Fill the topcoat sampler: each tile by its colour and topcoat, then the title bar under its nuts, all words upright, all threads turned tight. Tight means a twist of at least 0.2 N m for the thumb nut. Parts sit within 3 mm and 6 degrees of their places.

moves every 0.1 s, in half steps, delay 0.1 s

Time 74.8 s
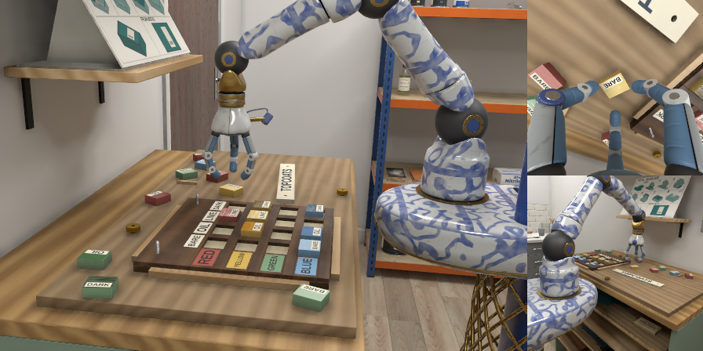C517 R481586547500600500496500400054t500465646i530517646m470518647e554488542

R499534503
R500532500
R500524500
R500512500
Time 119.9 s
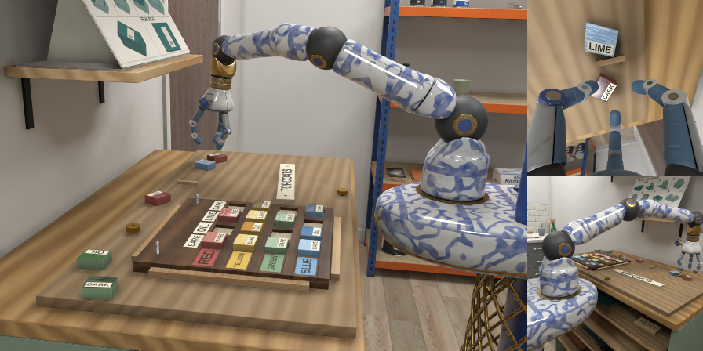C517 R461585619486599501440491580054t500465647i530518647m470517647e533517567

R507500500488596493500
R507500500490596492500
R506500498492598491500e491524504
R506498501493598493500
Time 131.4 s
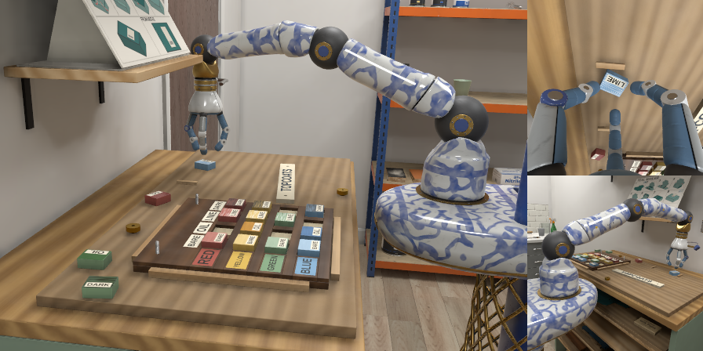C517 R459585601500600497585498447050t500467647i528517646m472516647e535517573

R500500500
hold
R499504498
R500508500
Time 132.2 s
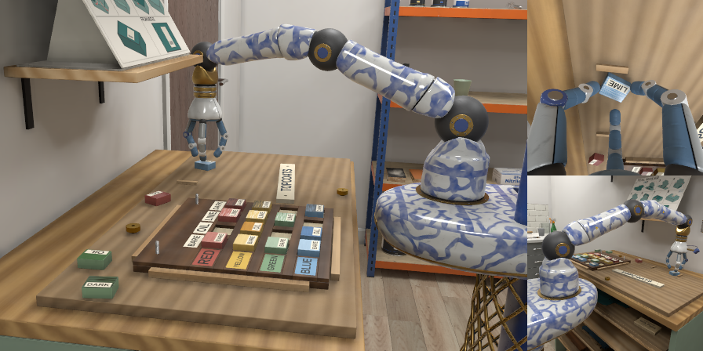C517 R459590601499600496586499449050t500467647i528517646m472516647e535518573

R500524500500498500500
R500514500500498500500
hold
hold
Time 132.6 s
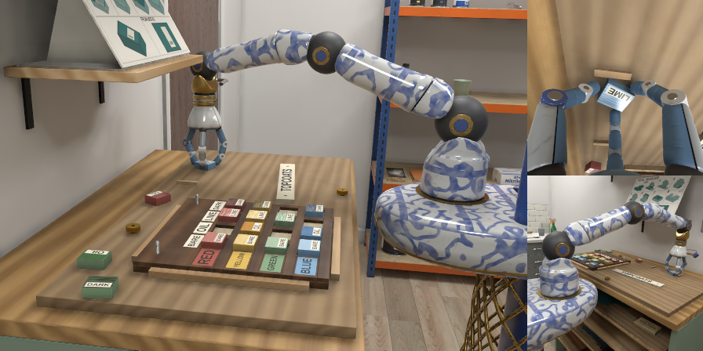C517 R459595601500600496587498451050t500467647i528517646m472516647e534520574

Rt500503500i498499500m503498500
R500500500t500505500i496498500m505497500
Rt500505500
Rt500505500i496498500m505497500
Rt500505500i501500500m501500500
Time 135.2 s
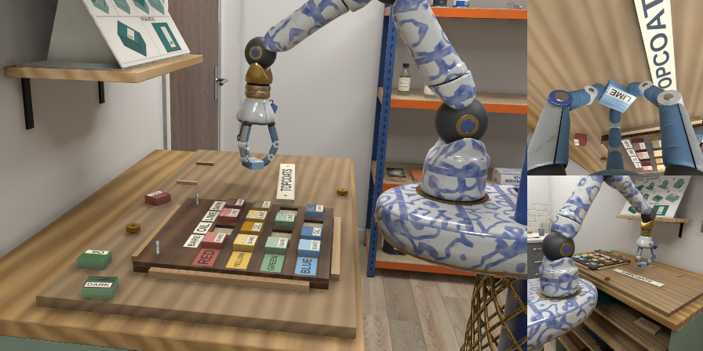C517 R493583564494600496554500416038t500474646i525514647m476513647e564481553

R554500383497532499500
R551500382497532499500
R551500382496534501500
R551498382496534501500
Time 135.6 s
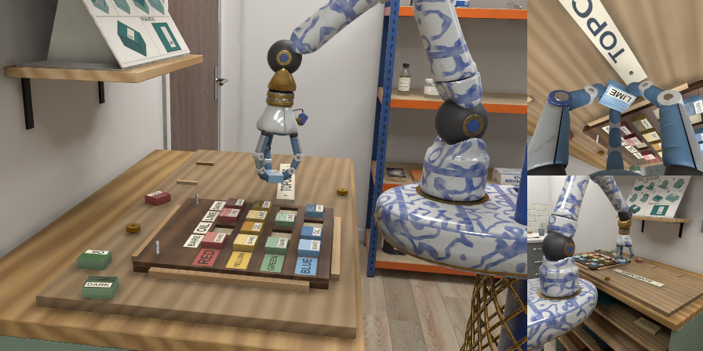C517 R505584539491600495532499405038t500474646i525514647m476513647e576475545

R549498381496532501500
R546500381496532501500
R546500381496534501500
R545500386493532500500
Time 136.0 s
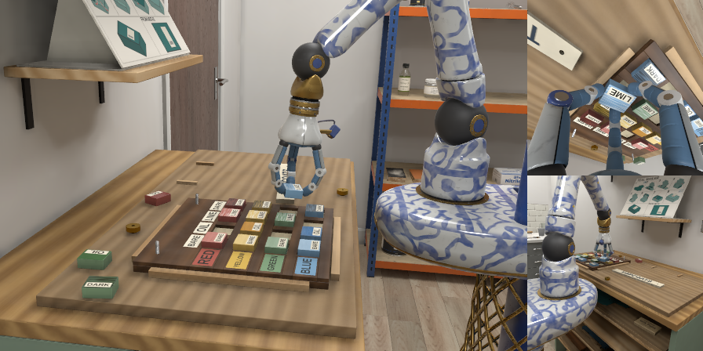C517 R516583513489599495508496400038t500474646i525514647m476513647e584473539

R537500404494528502500
R529502424496522501500
R517506453497512499500
R507512481497506499500
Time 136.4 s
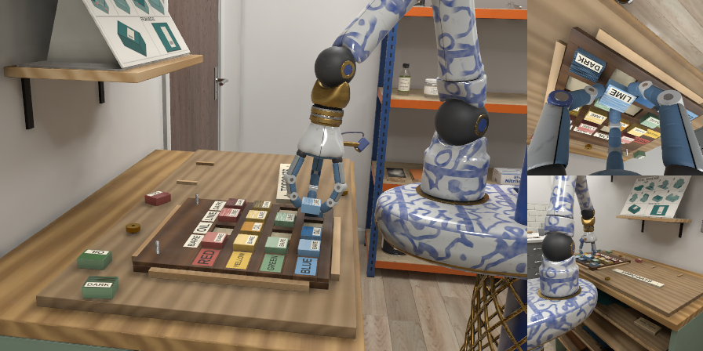C517 R523584493487599494489493401038t500474646i525514647m476513647e586473533

R502516496
R500516500
R500510500
hold
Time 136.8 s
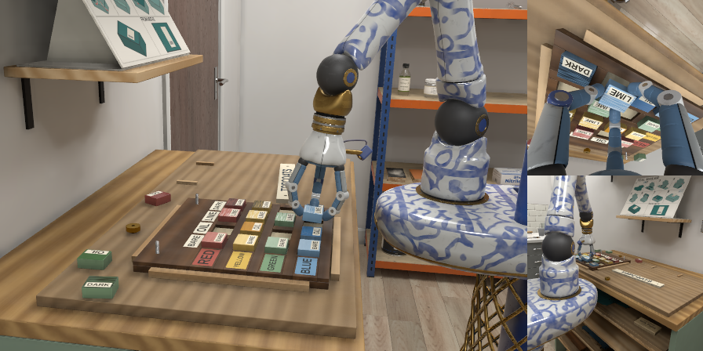C517 R524587492487599493488492401038t500474646i525514647m476513647e584474532

R500500500
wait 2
R501502504497500499500
R500506507494500499500
R502508506494500499500
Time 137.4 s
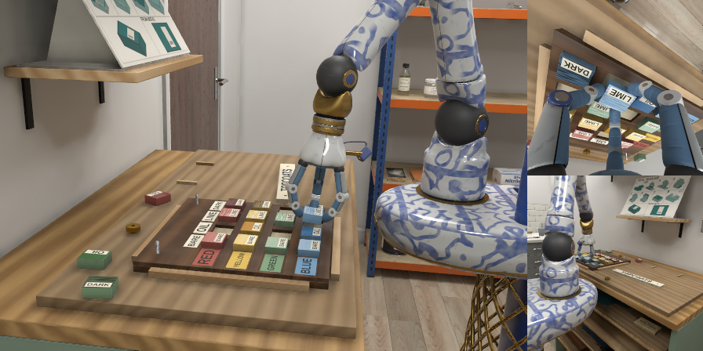C517 R524588492487599492488491401038t500474646i525514647m476513647e584474532

R502508503
R501506502
R500504500
R502502503
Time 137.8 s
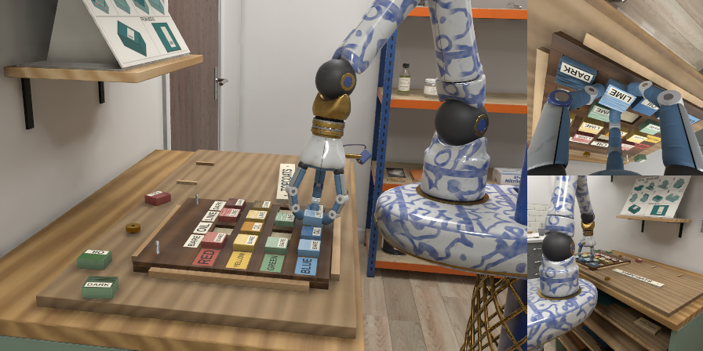C517 R524589493488599490488489401038t500474646i525514647m476513647e583474532

R505502504502500499500
R502502503504500495500
R497504499505500489500t500501500m506499499
R495504496507500486500
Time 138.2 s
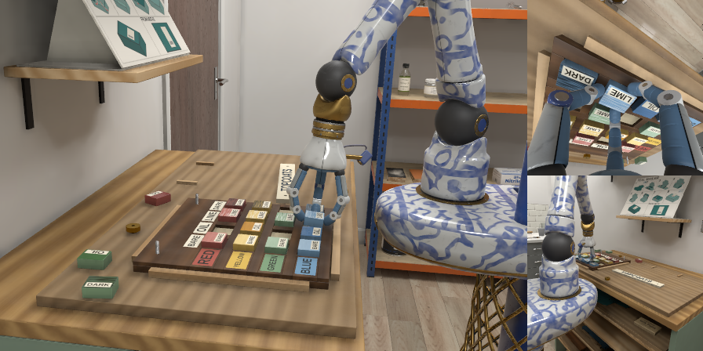C517 R524590493489599491488490401038t500475646i525515647m476513647e583474532

R495504496508500487500
hold
hold
hold
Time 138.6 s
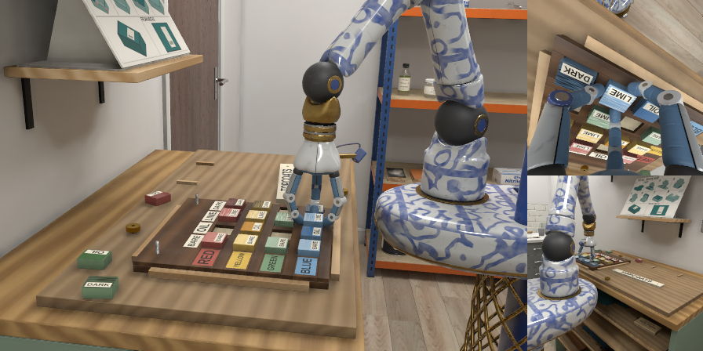C517 R524591493497600496487496401038t500474647i525514647m477513647e579476529

R498500497500498500500i497499499m503499499
R498500494t500501500i499500500m500500501
Rt500499500i501501500m499501500
R501498497t500498500i502502500m499502500
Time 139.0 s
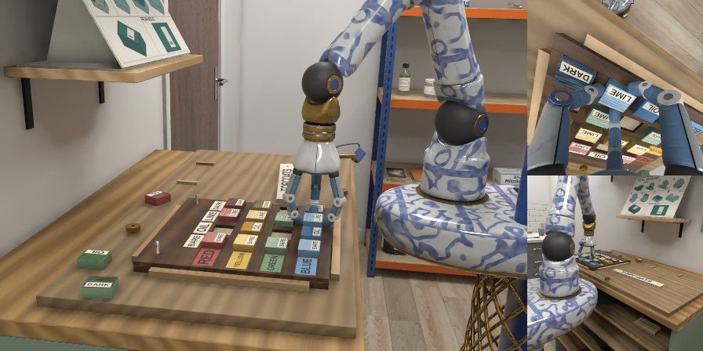C517 R524591492497600496488496401039t500474647i525514647m476513647e578477529

R501492497t500497500i502502500m498502500
R500486500t500497500i503502500m498502500
R498482501t500497500m497502500
R495478503i501500500
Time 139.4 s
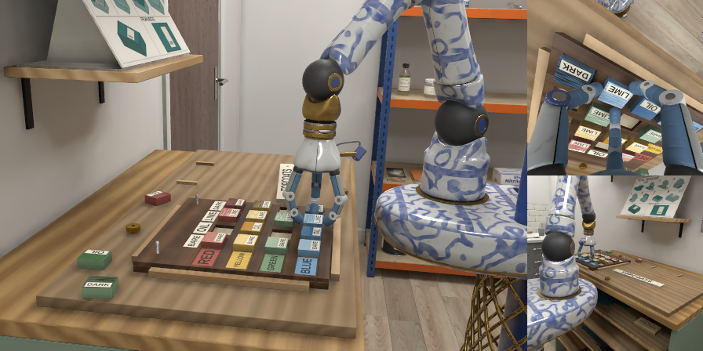C517 R524589492497600496488496401044t500471647i527516647m474515648e579476529

R479474512498500504500i499499500m499501499
R459472522497502509500m500500499
R433482537496504515500
R409494548494504521500t500504500i497499500m504498500e483506504
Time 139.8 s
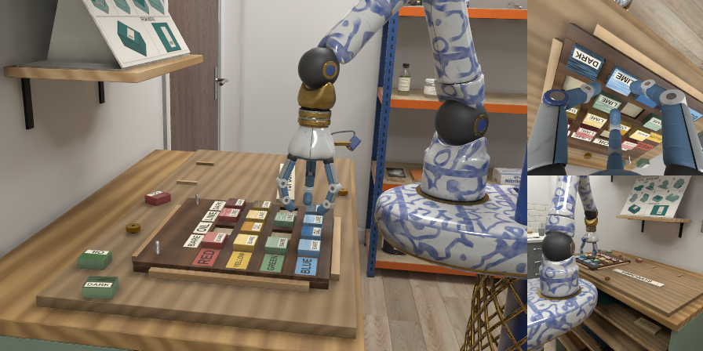C517 R519584494494600495487494401047t500469647i528516647m473516647e581475532

R395502555494504523500t500506500i495498500m505497500
R392502557492504524500i495498500
R390500558493504526500t500503499i496498499m503498499
R389502561493504526500t500504498i495497498m504497498
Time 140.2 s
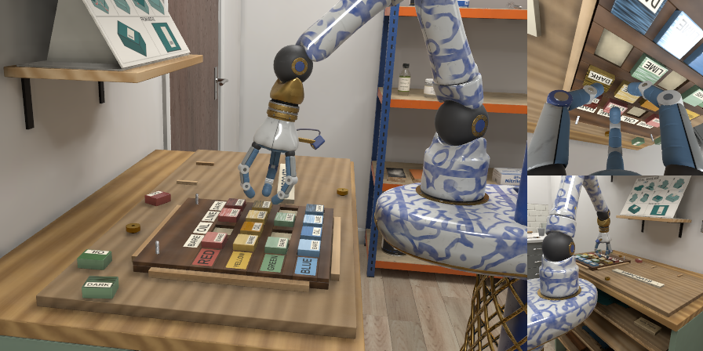C517 R497583506479597490486487402038t500474647i524514647m477514647e575477533

R390502558492506527500t500501500i499499500m501499500
R388502560492506527500
R388500560492504527500
R392502557490504525500t500499500
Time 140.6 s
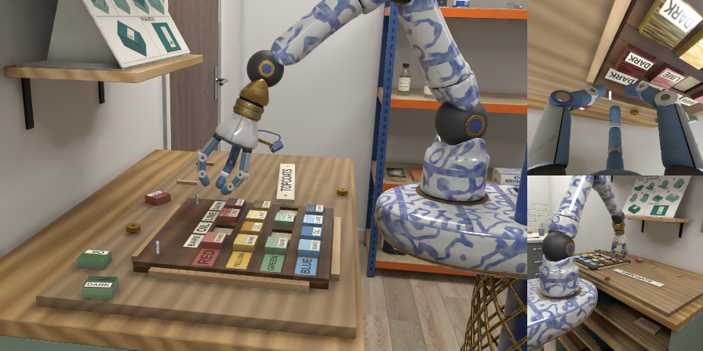C517 R473583518461591487485479403033t500476646i521512646m479512646e564482538

R404504551491504523500
R421504543493504519500
R448508527496502512500
R474512512498500508500
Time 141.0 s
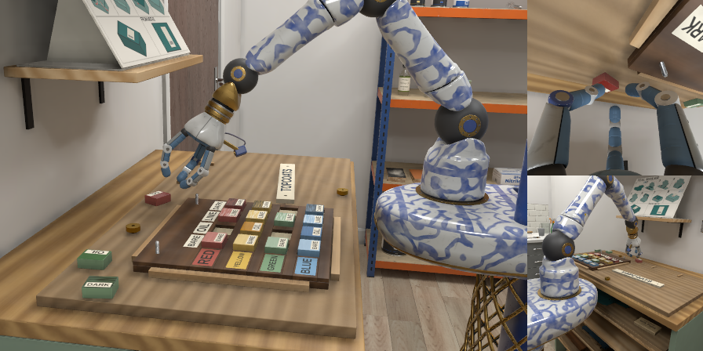C517 R452584530447583483487472405034t500475646i522513647m478512647e554488547

R491510504
hold
hold
hold
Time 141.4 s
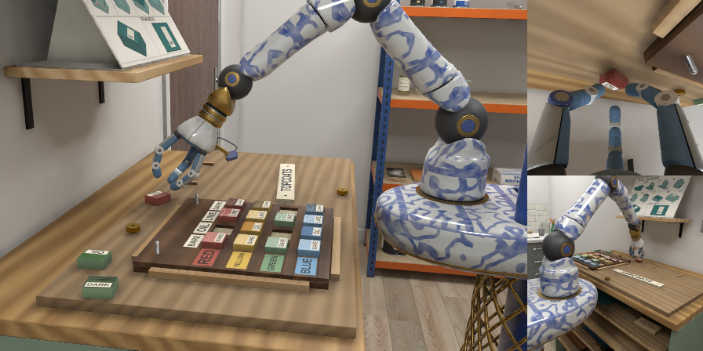C517 R448586531444581483488471405034t500475646i522513647m478512647e551491550

hold
R496498498
R488498496
R468500492
R451502487498502501500
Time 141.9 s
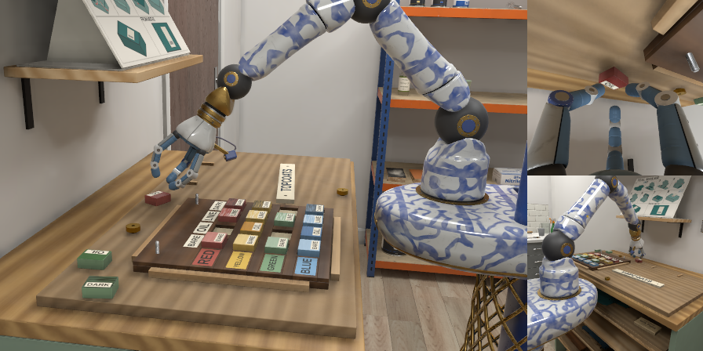C517 R447585531444581483487471405034t500475646i522513647m478512647e550491549

R444506484
R450508485
R465516490
R481524496
